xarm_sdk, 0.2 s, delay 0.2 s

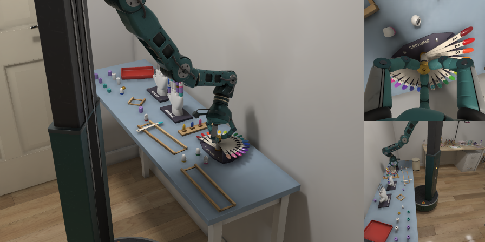R 359 233 834, -1 1 -100, 26 97 0, 20, tips 0 -19 136, 15 9 136, -16 9 136. Base. Camera 444 -1397 1870, -12 85 -50, 99 13 -1
arm.set_servo_cartesian([358.7, 232.7, 834.4, 179.7, -0.4, 165.2])
arm.set_gripper_position(114)
arm.move_thumb(0.0, -18.6, 135.5)
arm.move_index(15.5, 8.9, 135.9)
arm.move_middle(-15.7, 9.1, 135.9)
base.move(0.0, 0.0, 0.0)

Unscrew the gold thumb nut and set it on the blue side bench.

arm.set_servo_cartesian([358.3, 231.7, 834.4, 179.6, -0.1, 220.5])
arm.set_gripper_position(29)
arm.move_thumb(0.0, -10.1, 131.0)
arm.move_index(3.6, 1.6, 127.5)
arm.move_middle(-3.6, 2.6, 127.5)
base.move(0.2, 0.0, 0.0)
